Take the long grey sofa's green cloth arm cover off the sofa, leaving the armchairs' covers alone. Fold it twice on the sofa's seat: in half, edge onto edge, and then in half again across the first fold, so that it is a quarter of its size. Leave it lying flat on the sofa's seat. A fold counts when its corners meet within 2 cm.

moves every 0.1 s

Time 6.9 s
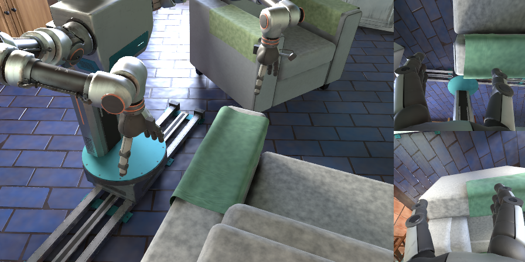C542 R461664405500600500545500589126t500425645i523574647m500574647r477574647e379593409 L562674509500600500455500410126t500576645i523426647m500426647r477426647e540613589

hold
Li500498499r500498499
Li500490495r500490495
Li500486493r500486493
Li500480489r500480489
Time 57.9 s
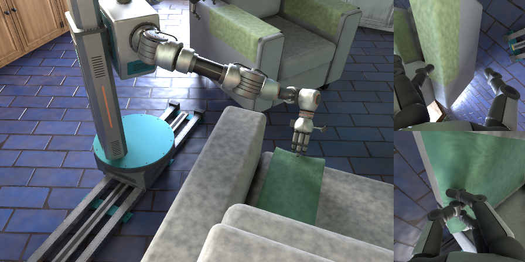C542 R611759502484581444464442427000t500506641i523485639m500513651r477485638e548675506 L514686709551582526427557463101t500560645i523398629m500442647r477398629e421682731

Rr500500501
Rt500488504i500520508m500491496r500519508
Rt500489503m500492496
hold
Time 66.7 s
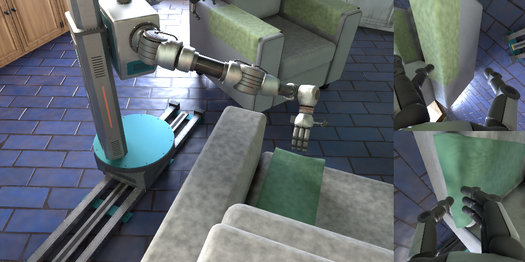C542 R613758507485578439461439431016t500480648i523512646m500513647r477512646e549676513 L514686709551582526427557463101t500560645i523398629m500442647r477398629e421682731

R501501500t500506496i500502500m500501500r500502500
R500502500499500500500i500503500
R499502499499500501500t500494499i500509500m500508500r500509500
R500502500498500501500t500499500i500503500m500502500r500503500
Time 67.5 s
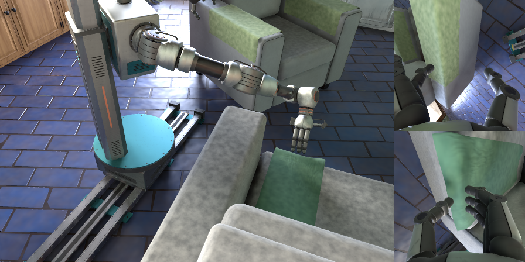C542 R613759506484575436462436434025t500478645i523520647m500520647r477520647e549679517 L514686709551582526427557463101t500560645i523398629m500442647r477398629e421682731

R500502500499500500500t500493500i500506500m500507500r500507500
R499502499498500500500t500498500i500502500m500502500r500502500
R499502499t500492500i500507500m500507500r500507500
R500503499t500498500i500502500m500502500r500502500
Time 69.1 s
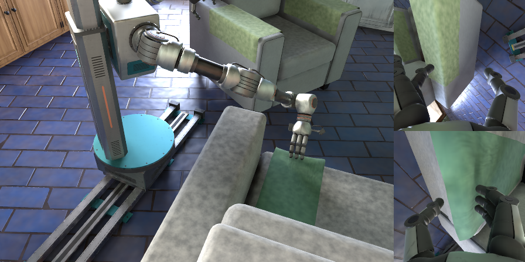C542 R611766503483574435462434435063t500459645i523539647m500540647r477539647e547684519 L514686709551582526427557463101t500560645i523398629m500442647r477398629e421682731

R499504498t500492500i500507500m500507500r500507500
R499504498t500497500i500503500m500502500r500503500
Rt500492500i500508500m500507500r500508500
R500502499t500489499i500511499m500511499r500513499
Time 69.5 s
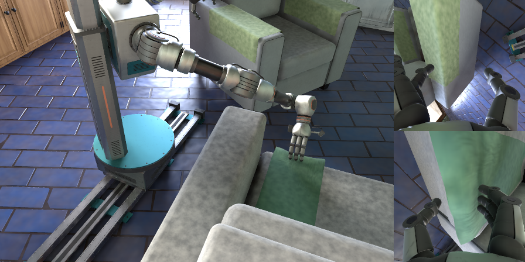C542 R611767502483574435462434435073t500454645i523545647m500545647r477545647e547685519 L514686709551582526427557463101t500560645i523398629m500442647r477398629e421682731

R500501499t500485499i500515499m500515499r500519499
Rt500488500i500511500r500512500
Rr500505500
R500500500
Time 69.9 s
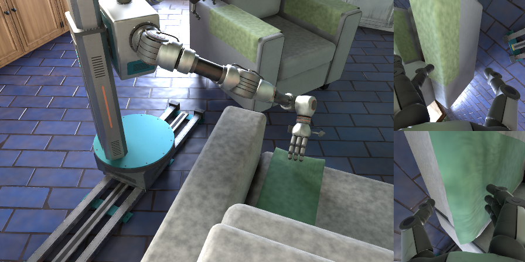C542 R611767502483574435462434435102t500440645i523560647m500559647r477561647e547685519 L514686709551582526427557463101t500560645i523398629m500442647r477398629e421682731

hold
Rr500499500
hold
hold
R499500498
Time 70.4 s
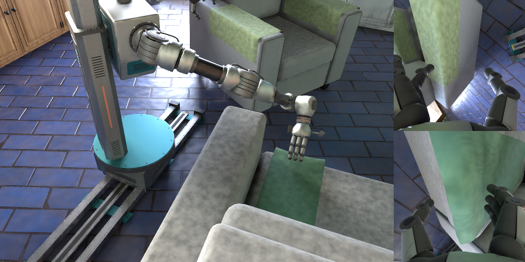C542 R611767502483574435462434435104t500438645i523560647m500560646r477560646e547685519 L514686709551582526427557463101t500560645i523398629m500442647r477398629e421682731

R497501494499500501500
R496502490498501501500
R495502488
R494501487499500501500
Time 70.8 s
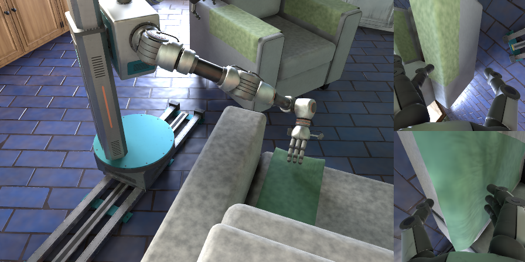C542 R609768498482572433463432437104t500438645i523560647m500560646r477560646e546685516 L514686709551582526427557463101t500560645i523398629m500442647r477398629e421682731

R494500488499500501500t500502500i500498500m500499500r500498500
R496499492t500504500i500499500m500497500
R498498495499500500500t500502500i500499500r500498500
R500497499
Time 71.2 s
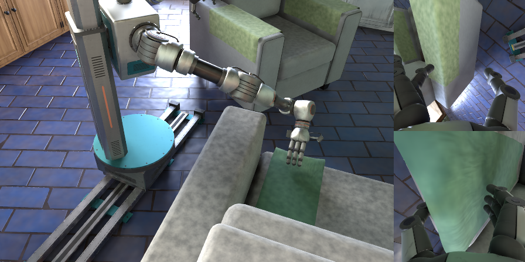C542 R607767494482571432463431438100t500440645i523559647m500557646r477559646e546684512 L514686709551582526427557463101t500560645i523398629m500442647r477398629e421682731

R501497501t500510501i500494501m500494501r500494501
R501498502t500501500i500498500m500497500r500497500
R501498502t500503500i500496500m500495500r500495500
R501497502t500496499i500497499m500496500r500496500
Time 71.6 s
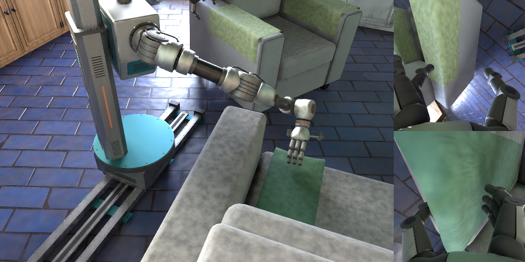C542 R608767495482571432463431438093t500443646i523556647m500553647r477555647e546683512 L514686709551582526427557463101t500560645i523398629m500442647r477398629e421682731

R501498502i500494499m500495500r500495500
R501498502i500496500m500495500r500495500
R501498503i500495500m500495500r500495500
R501497503i500494500m500495500r500495500
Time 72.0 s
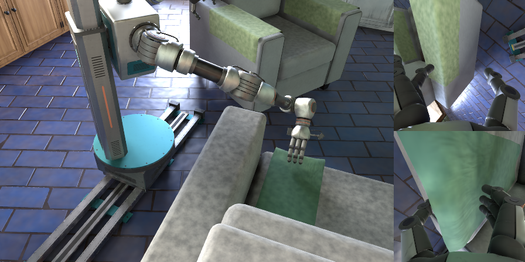C542 R608765496482571432463431438090t500440645i523550647m500547647r477549647e547683512 L514686709551582526427557463101t500560645i523398629m500442647r477398629e421682731

R501497502m500495500r500495500
R501498502i500495500m500495500r500495500
R501498502i500495500m500495500r500495500
R501498502i500495500m500495500r500495500
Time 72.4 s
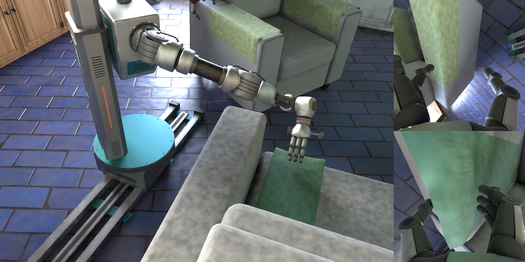C542 R609764497482571432463431438085t500440645i523544646m500542647r477543647e547682513 L514686709551582526427557463101t500560645i523398629m500442647r477398629e421682731

R500498502i500495500m500495500r500495500
R500498502i500495500m500495500r500495500
R501498502i500495500m500495500r500495500
R501498502i500495500m500495500r500495500
